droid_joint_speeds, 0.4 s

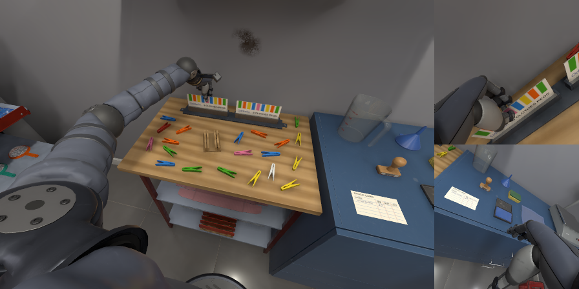R joints -25 61 61 131 77 -95 14, 350 -450 209, 0 0 -100, 100 0 0, 96, tips 15 -12 123, 21 106 124, 4 106 125, -13 107 122, -28 104 102. L joints 63 50 -53 67 52 -57 26, 705 438 90, 10 0 -100, -98 -19 -10, 0, tips 15 -38 124, 24 -52 125, 6 -51 125, -10 -43 56, -22 -42 51. Torso joints 688. Base. Head 31 47. Camera 119 40 548, 58 34 -74, 51 -86 0

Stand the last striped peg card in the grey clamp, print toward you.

[0.00, 0.00, 0.00, 0.00, 0.00, 0.00, 0.00, 0.00, 0.000, 0.000, 0.000, 0.000, 0.000, 0.000, 0.000, 0.000, 0.000, 0.000, 0.000, 0.000, 0.000, 0.000, 0.000, 0.11, 0.07, 0.05, 0.17, 0.03, -0.22, 0.03, 0.88, 0.000, 0.027, 0.002, 0.001, -0.027, 0.001, 0.000, -0.028, 0.002, 0.000, 0.000, 0.000, -0.001, 0.003, 0.005, 0.000, 0.000, 0.000, 0.000, 0.00, 0.00]
